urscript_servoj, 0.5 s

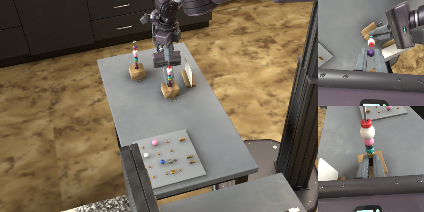R joints 40 15 -66 30 -60 33 -13, 457 -31 58, -9 86 -50, 99 10 0, 9. L joints 78 6 -104 76 -72 -9 136, 456 -20 188, 0 0 -100, -41 -91 0, 14. Torso joints 930. Base. Camera 450 1227 1067, 3 -74 -67, -100 0 -5
servoj([0.6968, 0.2654, -1.1451, 0.5228, -1.0540, 0.5741, -0.2311]) # right
rq_move(235) # right
servoj([1.3561, 0.1087, -1.8148, 1.3341, -1.2584, -0.1491, 2.3786]) # left
rq_move(223) # left
set_torso([0.930])
set_base([0.000, 0.000, 0.0000])

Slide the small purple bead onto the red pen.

servoj([0.7001, 0.2616, -1.1519, 0.5134, -1.0539, 0.5792, -0.2320]) # right
rq_move(255) # right
servoj([1.3467, 0.0964, -1.8517, 1.3106, -1.2181, -0.1435, 2.3712]) # left
rq_move(255) # left
set_torso([0.931])
set_base([0.000, 0.000, -0.0002])
